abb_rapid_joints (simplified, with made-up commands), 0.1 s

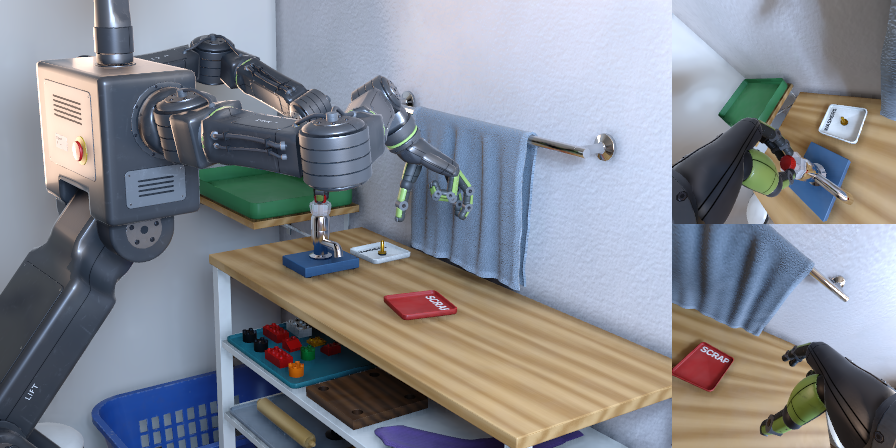R joints 102 85 -96 130 -119 79 -111, 412 -363 226, 0 1 -100, 93 -36 -1, 92, tips 15 -7 124, 24 101 125, 6 101 125, -10 40 66, -21 39 60. L joints 97 12 -106 96 70 -103 137, 485 59 158, 1 0 -100, -60 -80 -1, 16, tips 13 -30 124, 24 -60 125, 6 -62 125, -10 -43 56, -22 -42 51. Torso joints 383. Base. Camera -692 -1605 681, 57 78 -28, 81 -59 0
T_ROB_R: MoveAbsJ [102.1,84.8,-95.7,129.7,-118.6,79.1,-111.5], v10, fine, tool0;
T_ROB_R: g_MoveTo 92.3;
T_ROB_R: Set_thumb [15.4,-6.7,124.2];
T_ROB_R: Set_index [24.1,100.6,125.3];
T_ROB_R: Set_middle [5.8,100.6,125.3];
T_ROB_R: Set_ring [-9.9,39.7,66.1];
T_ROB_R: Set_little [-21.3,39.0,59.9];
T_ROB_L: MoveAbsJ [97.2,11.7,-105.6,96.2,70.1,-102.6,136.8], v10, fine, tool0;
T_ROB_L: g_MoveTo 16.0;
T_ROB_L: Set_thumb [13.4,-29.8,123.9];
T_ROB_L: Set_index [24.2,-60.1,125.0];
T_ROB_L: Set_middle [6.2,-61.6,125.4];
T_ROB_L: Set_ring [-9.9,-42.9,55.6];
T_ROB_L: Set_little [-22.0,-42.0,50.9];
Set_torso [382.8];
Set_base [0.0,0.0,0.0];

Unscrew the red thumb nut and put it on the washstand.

T_ROB_R: MoveAbsJ [102.0,84.9,-95.8,129.7,-118.8,78.9,-111.4], v10, fine, tool0;
T_ROB_R: Set_thumb [15.3,-6.9,124.1];
T_ROB_R: Set_middle [5.8,100.4,125.3];
T_ROB_R: Set_ring [-10.2,39.8,66.4];
T_ROB_R: Set_little [-20.6,39.2,59.9];
T_ROB_L: MoveAbsJ [98.4,5.2,-108.0,84.1,83.0,-107.0,151.8], v500, fine, tool0;
T_ROB_L: g_MoveTo 1.3;
T_ROB_L: Set_thumb [17.1,-43.7,120.1];
T_ROB_L: Set_index [22.8,-53.0,122.6];
T_ROB_L: Set_middle [5.6,-54.2,122.1];
T_ROB_L: Set_ring [-10.2,-42.6,55.7];
T_ROB_L: Set_little [-21.3,-41.2,50.8];
Set_torso [383.9];
Set_base [0.2,0.1,0.0];
